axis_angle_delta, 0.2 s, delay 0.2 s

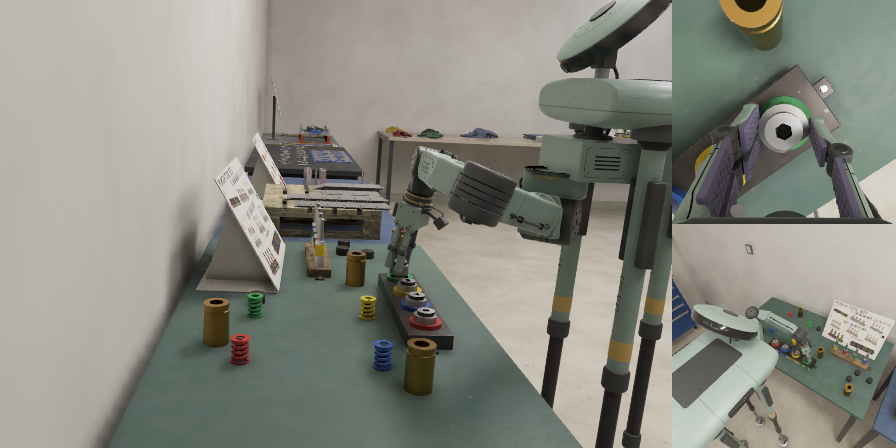R 521 -139 79, 16 -12 -98, -61 -79 0, 46. Base. Camera 806 1280 485, -9 -97 -22, -100 8 5

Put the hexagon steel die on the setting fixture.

position: -0.2 0.1 -1.2; rotation: 0.00 0.00 -1.00 0.4; gripper: 3.7
